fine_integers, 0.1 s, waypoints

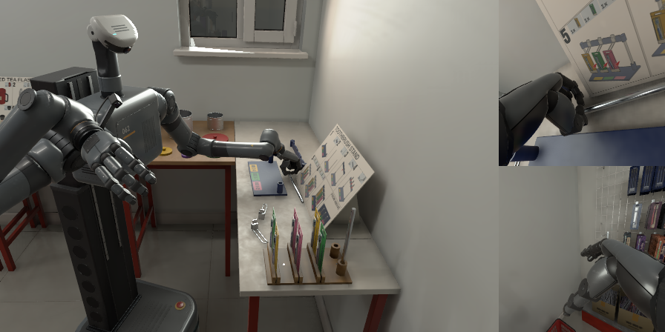R 393 -375 442, 75 11 -65, 45 -80 39, 96, tips 17 -13 122, 29 106 123, 6 107 125, -18 107 121. L 536 512 9, 3 5 -100, -74 -67 -5, 0, tips 18 -40 103, 25 -53 104, 6 -44 71, -13 -40 62. Base. Camera 727 -860 772, -24 85 -47, 96 29 3
39261,-37504,44184,25633,9013,12211,9600,1684,-1269,12194,2906,10595,12350,560,10699,12462,-1797,10678,12108,53567,51153,909,-28257,12435,-138,0,1832,-4042,10347,2464,-5339,10413,560,-4418,7080,-1321,-4040,6240,0,0,0

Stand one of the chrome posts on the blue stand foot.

39248,-37529,44179,25628,9011,12219,9600,1682,-1267,12195,2905,10594,12350,560,10697,12462,-1797,10676,12109,53567,51153,709,-28378,12293,-246,698,1726,-2957,10798,2572,-6221,10933,560,-4415,7514,-1318,-4039,6673,1,0,-4
